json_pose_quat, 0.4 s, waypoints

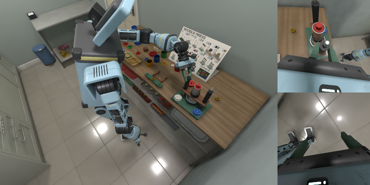R 118 -300 393, 0 0 -100, -2 -100 0, 110. L 539 -210 1055, 7 -70 -71, -100 -10 0, 27. Base. Camera 137 -721 1716, 7 60 -80, 97 -23 -8
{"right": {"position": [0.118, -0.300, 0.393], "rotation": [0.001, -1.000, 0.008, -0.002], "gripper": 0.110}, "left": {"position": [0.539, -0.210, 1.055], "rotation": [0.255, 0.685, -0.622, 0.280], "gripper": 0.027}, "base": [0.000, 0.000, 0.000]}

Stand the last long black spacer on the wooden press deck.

{"left": {"position": [0.539, -0.210, 1.054], "rotation": [0.254, 0.686, -0.622, 0.279], "gripper": 0.050}}
